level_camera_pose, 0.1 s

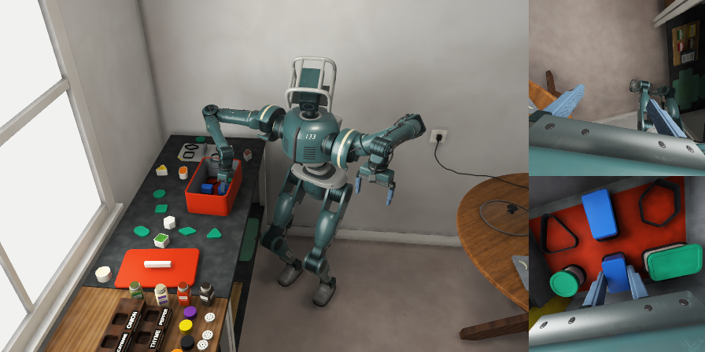R -231 1301 1727, -12 99 3, 19 0 98, 35. L 374 983 1239, 0 100 0, -80 0 60, 110. Base. Camera 1351, -1 58 81, 100 2 0
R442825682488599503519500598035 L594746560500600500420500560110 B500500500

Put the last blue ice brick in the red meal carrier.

R442827682488599503519500598000
